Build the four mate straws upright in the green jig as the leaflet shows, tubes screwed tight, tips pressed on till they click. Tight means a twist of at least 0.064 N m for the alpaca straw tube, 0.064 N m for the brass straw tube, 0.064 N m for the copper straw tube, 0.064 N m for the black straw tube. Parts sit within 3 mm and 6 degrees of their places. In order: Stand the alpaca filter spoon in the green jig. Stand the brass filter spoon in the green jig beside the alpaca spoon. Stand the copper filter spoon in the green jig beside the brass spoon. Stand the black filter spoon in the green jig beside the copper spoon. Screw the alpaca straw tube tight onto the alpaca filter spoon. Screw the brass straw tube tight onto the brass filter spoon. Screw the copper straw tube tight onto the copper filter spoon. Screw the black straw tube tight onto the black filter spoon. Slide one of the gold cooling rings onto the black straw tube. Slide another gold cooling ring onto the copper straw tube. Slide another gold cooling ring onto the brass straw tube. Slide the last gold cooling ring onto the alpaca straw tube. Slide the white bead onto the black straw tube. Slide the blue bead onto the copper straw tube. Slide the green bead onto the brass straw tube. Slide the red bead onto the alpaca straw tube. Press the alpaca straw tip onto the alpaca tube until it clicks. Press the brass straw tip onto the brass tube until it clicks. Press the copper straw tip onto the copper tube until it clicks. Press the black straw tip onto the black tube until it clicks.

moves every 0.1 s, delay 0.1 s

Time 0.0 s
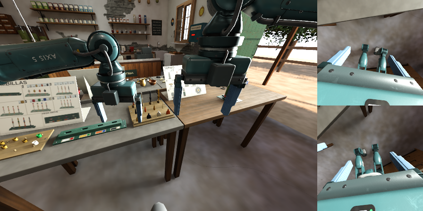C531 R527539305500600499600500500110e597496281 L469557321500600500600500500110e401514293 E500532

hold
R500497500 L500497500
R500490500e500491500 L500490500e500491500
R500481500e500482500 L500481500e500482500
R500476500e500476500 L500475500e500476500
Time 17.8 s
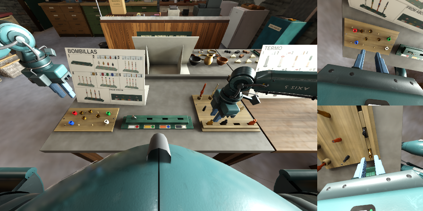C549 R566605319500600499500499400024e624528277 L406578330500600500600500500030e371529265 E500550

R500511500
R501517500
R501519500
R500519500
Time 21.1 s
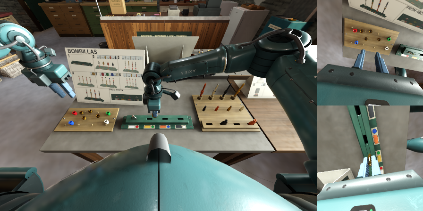C549 R495605325501600499499499400010e567527313 L406578330500600500600500500030e371529265 E500550

R486502502
hold
hold
hold
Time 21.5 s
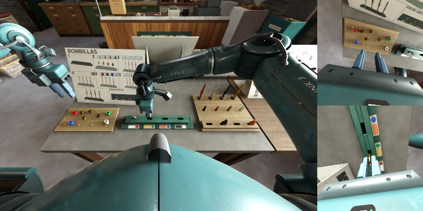C549 R489606326500600499500499400010e560529314 L406578330500600500600500500030e371529265 E500550

hold
R501503501
R502507501
R502510500
R501512500
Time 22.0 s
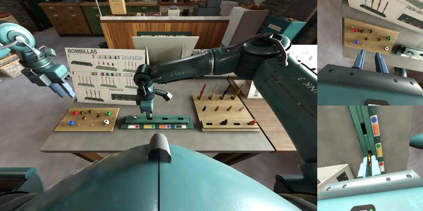C549 R490607326500600499500499400010e560530314 L406578330500600500600500500030e371529265 E500550

R500513500
R500513500
R500511500
R500509500
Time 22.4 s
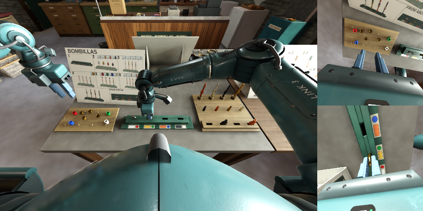C549 R490612326500600499500499400010e560533314 L406578330500600500600500500030e371529265 E500550

hold
hold
hold
R500500500500500500514
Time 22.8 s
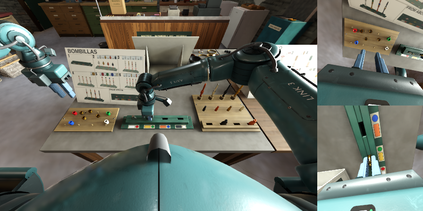C549 R490614326500600499500499400010e559534314 L406578330500600500600500500030e371529265 E500550

hold
hold
hold
hold
